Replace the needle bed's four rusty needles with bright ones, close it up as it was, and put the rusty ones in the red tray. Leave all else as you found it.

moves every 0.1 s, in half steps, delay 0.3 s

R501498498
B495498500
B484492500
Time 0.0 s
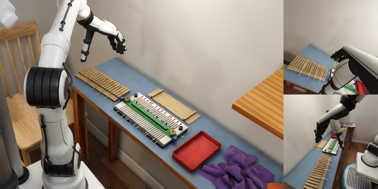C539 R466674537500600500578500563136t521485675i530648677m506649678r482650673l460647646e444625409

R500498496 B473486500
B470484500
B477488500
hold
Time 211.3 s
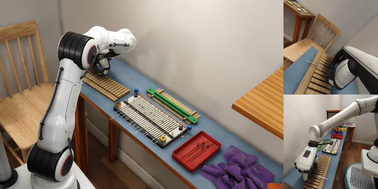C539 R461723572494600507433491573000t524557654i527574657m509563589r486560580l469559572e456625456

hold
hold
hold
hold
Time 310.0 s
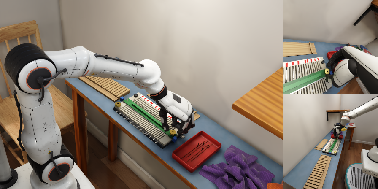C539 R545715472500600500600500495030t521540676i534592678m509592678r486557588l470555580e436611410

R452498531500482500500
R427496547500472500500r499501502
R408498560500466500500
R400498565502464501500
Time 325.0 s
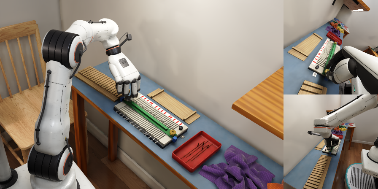C539 R498715521502600500547499412009t521551676i533582678m509581677r486557594l470556585e450622453

R502514501501618503500m500504503
R502514501501612503500
R504512502501602503500m500505504
R503510497502592501500m500507505
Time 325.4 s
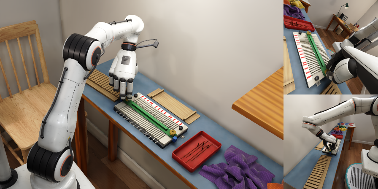C539 R498716521501600500471500404008t521551676i533582678m509580677r486557594l470556585e459629462

R503510497502558501500
Rm501508505
hold
R501512498m501509505
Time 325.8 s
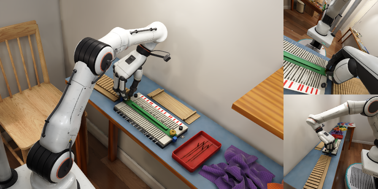C539 R498716521500600499413499450008t521551676i533582678m508579677r486557594l470556585e469631459

R501510498501500498500
R501502498m501510505
R501494498500496500500
R501492498500466500500
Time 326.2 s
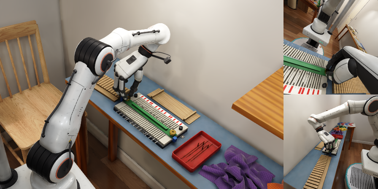C539 R498716521500600500413500451008t521551676i533582678m509580677r486557594l470556585e469630458

R499496497500432500500m500502500
R496498498501408498500m499495497
R496500498499394497500m499494496
R496498498499388497500m499495498
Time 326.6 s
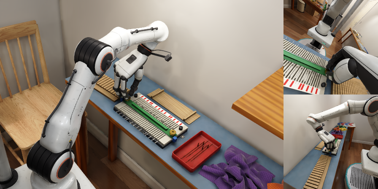C539 R498715521499600501422500437013t521551676i533582678m510589682r486557594l470556585e468631459

R497498497496382498500
R498496495497382497500m500499500
R499496497499386497500
R499496497501386498500
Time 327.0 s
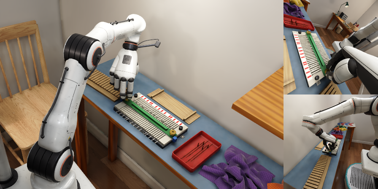C539 R498715521499600501504501400009t521551676i533582678m509582678r486557594l470556585e456627460

R497498497501386498500
R497496497501388498500
R499496497501396498500
R500496496503400499500
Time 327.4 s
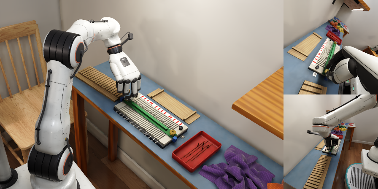C539 R498715521499600500580501439009t521551676i533582678m509582678r486557594l470556585e446617442

R500496496503404499500
R500496496503406499500
R500502496504424500500
R500510496504462500500
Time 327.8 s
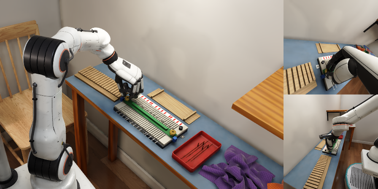C539 R498715521500600498599501512009t521551676i533582678m509582678r486557594l470556585e441612420

R501514498503508499500
R498512499502554501500
R496512498502582501500
R496510498500594500500
